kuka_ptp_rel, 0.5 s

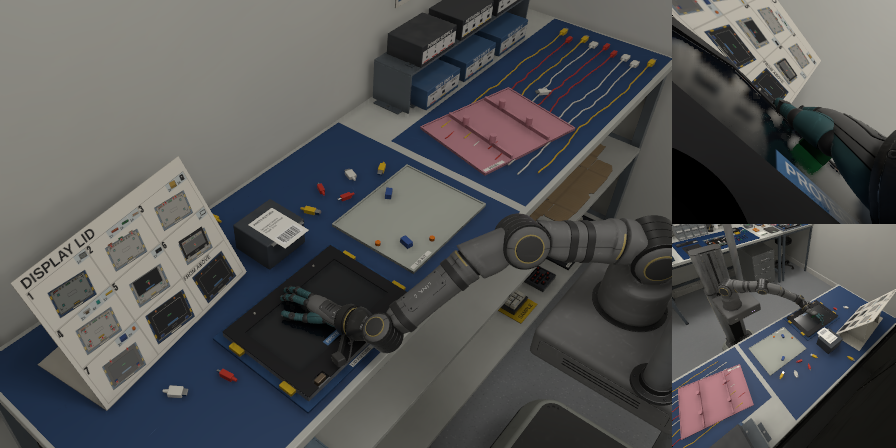R joints -41 76 25 54 -118 59 122, 570 438 -9, 57 4 -82, 82 -2 57, 18, tips 58 73 73, 25 99 97, 5 108 102. Torso joints 537. Base. Camera -118 1131 1169, 48 -55 -68, -76 -65 0

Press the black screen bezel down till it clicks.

PTP_REL {A1 0.20, A2 -0.96, A3 0.18, A4 0.70, A5 0.30, A6 0.07, A7 -0.40}
GRIP(0.0)
SET_thumb({thumb_x -5.2, thumb_y 3.5, thumb_z -1.9})
SET_index({index_x 0.6, index_y -0.1, index_z -0.2})
SET_middle({middle_x 0.3, middle_y -0.1, middle_z 0.4})
